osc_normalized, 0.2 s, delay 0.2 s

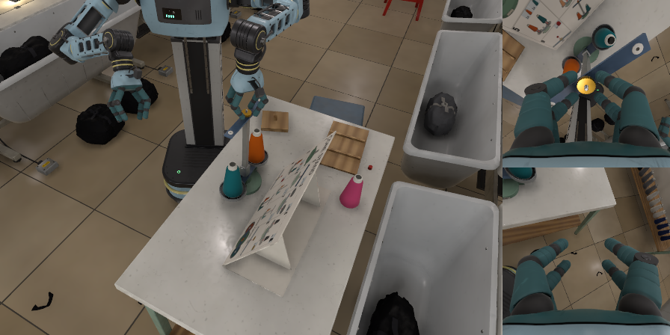R 543 -108 251, 63 17 -76, 63 -69 36, 50, tips 18 -33 131, 19 33 131, -19 33 131, -19 -33 131. L 580 241 320, 0 0 -100, 40 -92 0, 24, tips 19 20 131, 19 -20 131, -19 -20 131, -19 20 131. Base. Camera 1357 250 942, -67 1 -74, -2 100 3

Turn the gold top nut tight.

[0.000, 0.000, 0.000, 0.000, 0.000, 0.000, 0.11, 0.000, 0.000, 0.000, 0.000, 0.000, 0.000, 0.000, 0.000, 0.000, 0.000, 0.000, 0.000, -0.003, 0.001, -0.008, 0.003, -0.002, 0.035, 0.57, 0.000, 0.000, 0.000, 0.000, 0.000, 0.000, 0.000, 0.000, 0.000, 0.000, 0.000, 0.000, 0.000, 0.000, 0.000]
